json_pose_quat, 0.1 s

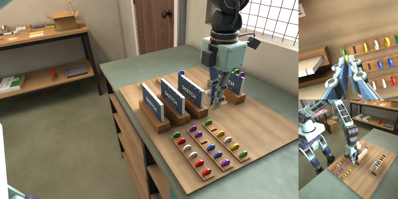R 623 -95 117, 1 -1 -100, -19 -98 0, 4. Base. Camera 212 -377 457, 45 70 -56, 81 -58 -7
{"arm": {"position": [0.623, -0.095, 0.117], "rotation": [0.003, 0.995, -0.096, 0.005], "gripper": 0.004}, "base": [0.000, 0.000, 0.000]}

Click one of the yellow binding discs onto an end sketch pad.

{"arm": {"position": [0.633, -0.063, 0.153], "rotation": [0.003, 0.995, -0.096, 0.002], "gripper": 0.000}}
